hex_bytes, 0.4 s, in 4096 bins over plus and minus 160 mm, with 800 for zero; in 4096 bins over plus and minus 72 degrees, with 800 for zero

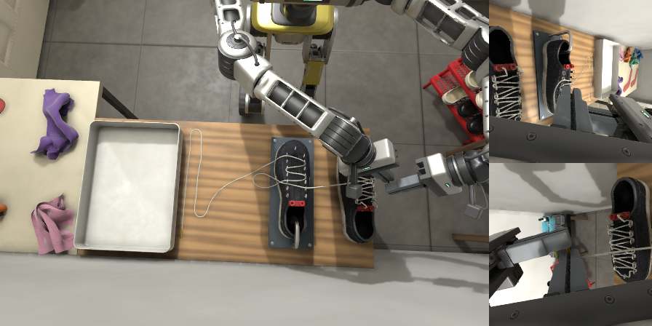R 324 723 101, 70 66 -27, -71 68 -16, 3. L 331 714 72, -72 66 -20, -69 -67 27, 3. Base. Camera 1866, -1 98 18, 100 1 0

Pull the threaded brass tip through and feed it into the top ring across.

800800800800800800FFB7FF80080080080A809D66800800800
